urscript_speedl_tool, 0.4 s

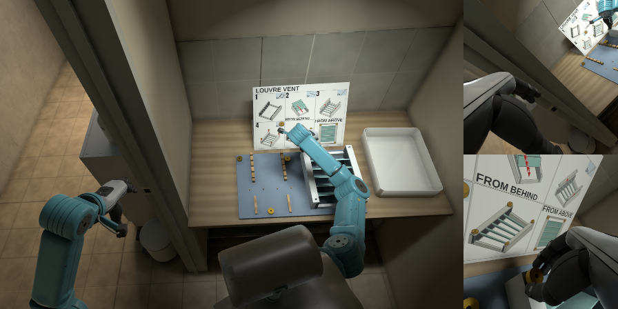R 283 1119 812, 0 100 1, 75 0 67, 23, tips 14 27 124, 21 66 125, 4 65 124. L -291 707 332, 0 100 0, -8 0 -100, 96, tips 15 12 123, 21 -106 124, 4 -106 125. Base. Camera 1216, -3 82 57, 100 4 0

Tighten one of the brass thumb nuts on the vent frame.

speedl(in_tool([0.000, 0.001, 0.002, 0.01, 0.00, -0.79]), a=5) # right
rq_move(188) # right
set_thumb([0.000, -0.003, 0.000]) # right
set_index([0.000, 0.004, 0.000]) # right
set_middle([0.000, 0.006, 0.000]) # right
speedl(in_tool([0.000, 0.000, 0.000, 0.00, 0.00, 0.00]), a=5) # left
rq_move(0) # left
set_thumb([0.000, 0.000, 0.000]) # left
set_index([0.000, 0.000, 0.000]) # left
set_middle([0.000, 0.000, 0.000]) # left
set_base([0.000, 0.000, 0.000])
